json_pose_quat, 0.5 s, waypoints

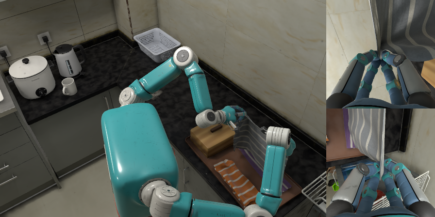R 583 -190 288, 49 24 -84, 81 -48 33, 0, tips 0 -3 123, 7 0 125, 0 8 128, -5 0 127. L 519 56 289, 92 20 -34, -12 -69 -72, 2, tips 0 9 126, 8 0 124, 0 -7 125, -6 0 128. Base. Camera -28 -786 1259, 15 71 -69, 96 -27 -7
{"right": {"position": [0.583, -0.190, 0.288], "rotation": [0.027, 0.813, 0.510, 0.281], "gripper": 0.000, "thumb": [0.000, -0.003, 0.123], "index": [0.007, 0.000, 0.125], "middle": [0.000, 0.008, 0.128], "ring": [-0.005, 0.000, 0.127]}, "left": {"position": [0.519, 0.056, 0.289], "rotation": [0.294, -0.776, 0.264, -0.492], "gripper": 0.002, "thumb": [0.000, 0.009, 0.126], "index": [0.008, 0.000, 0.124], "middle": [0.000, -0.007, 0.125], "ring": [-0.006, 0.000, 0.128]}, "base": [0.000, 0.000, 0.000]}

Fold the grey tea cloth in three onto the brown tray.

{"right": {"thumb": [0.000, 0.030, 0.090], "index": [-0.037, 0.000, 0.071], "middle": [0.000, -0.045, 0.065], "ring": [0.049, 0.000, 0.065]}, "left": {"position": [0.519, 0.059, 0.289], "rotation": [0.296, -0.773, 0.266, -0.493], "gripper": 0.000, "thumb": [0.000, 0.002, 0.122], "index": [0.002, 0.000, 0.122], "middle": [0.000, -0.001, 0.122], "ring": [0.002, 0.000, 0.124]}, "base": [0.000, 0.000, -0.001]}
